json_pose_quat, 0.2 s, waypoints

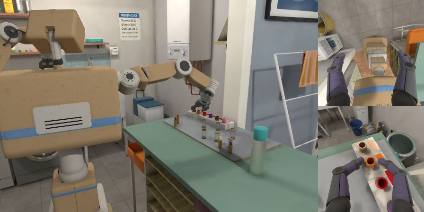R 260 -800 65, 74 -21 -64, -28 -96 0, 33, tips 0 -25 146, 0 25 147. L 404 70 284, 0 0 -100, 0 -100 0, 126, tips 0 75 146, 0 -74 147. Base. Camera -961 -63 501, 90 -34 -27, -36 -93 -2
{"right": {"position": [0.260, -0.800, 0.065], "rotation": [0.058, 0.898, -0.127, 0.418], "gripper": 0.033, "thumb": [0.000, -0.025, 0.146], "index": [0.000, 0.025, 0.147]}, "left": {"position": [0.404, 0.070, 0.284], "rotation": [0.002, -1.000, 0.000, 0.001], "gripper": 0.126, "thumb": [0.000, 0.075, 0.146], "index": [0.000, -0.074, 0.147]}, "base": [0.000, 0.000, 0.000]}

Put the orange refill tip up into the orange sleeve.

{"right": {"position": [0.234, -0.811, 0.095], "gripper": 0.023, "thumb": [0.000, -0.021, 0.145], "index": [0.000, 0.020, 0.146]}, "left": {"position": [0.404, 0.070, 0.285], "rotation": [0.001, -1.000, 0.000, 0.000]}, "base": [0.000, 0.000, 0.001]}
